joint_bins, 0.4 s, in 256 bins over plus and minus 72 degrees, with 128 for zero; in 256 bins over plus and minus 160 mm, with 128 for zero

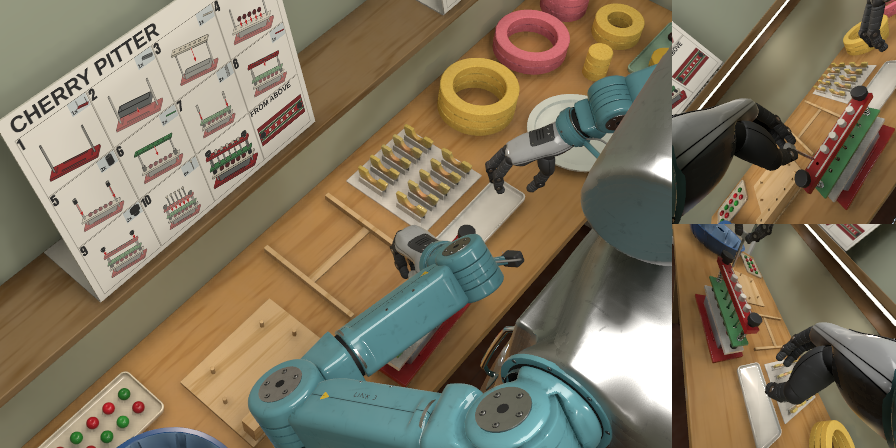R joints 3 83 -42 122 52 -21 11, 323 -308 202, 5 5 -100, 78 62 7, 37, tips 15 21 124, 24 73 125, 7 73 125. L joints 55 17 -91 124 13 -96 82, 327 -23 257, 7 -2 -100, -96 29 -7, 5, tips 15 -36 124, 24 -56 125, 6 -57 125. Torso joints 548. Base. Camera -44 588 1383, 38 -44 -82, -76 -65 0

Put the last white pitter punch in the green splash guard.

128 128 128 128 128 128 128 98 128 128 128 128 128 128 128 128 128 127 129 127 127 126 130 128 0 128 128 128 128 128 128 128 128 128 128 128 128 128
